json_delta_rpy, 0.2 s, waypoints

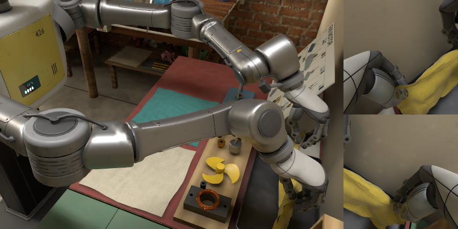R 881 -82 124, 4 5 -100, 100 3 4, 0, tips 18 46 132, 25 61 135, 6 61 135, -11 56 131. L 875 91 137, 3 -5 -100, -99 14 -4, 0, tips 18 -46 132, 25 -61 135, 7 -63 134, -11 -58 131. Base. Camera 786 -561 677, -30 72 -63, 92 39 1

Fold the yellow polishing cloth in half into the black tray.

{"right": {"position": {"x": 4.4, "y": -0.9, "z": -6.2}, "rotation": {"roll": 0.0, "pitch": -0.1, "yaw": 0.0}, "thumb": {"thumb_x": 1.0, "thumb_y": 14.3, "thumb_z": -5.9}, "index": {"index_x": -2.2, "index_y": -11.8, "index_z": -4.8}, "middle": {"middle_x": -0.1, "middle_y": -6.6, "middle_z": -3.1}, "ring": {"ring_x": 0.0, "ring_y": -0.1, "ring_z": 0.0}}, "left": {"position": {"x": 3.6, "y": 0.7, "z": -5.2}, "rotation": {"roll": 0.0, "pitch": -0.1, "yaw": 0.1}, "thumb": {"thumb_x": 1.0, "thumb_y": -14.1, "thumb_z": -6.0}, "index": {"index_x": -2.0, "index_y": 11.2, "index_z": -4.2}, "middle": {"middle_x": -0.2, "middle_y": 4.6, "middle_z": -1.9}, "ring": {"ring_x": 0.0, "ring_y": 0.9, "ring_z": -0.4}}}
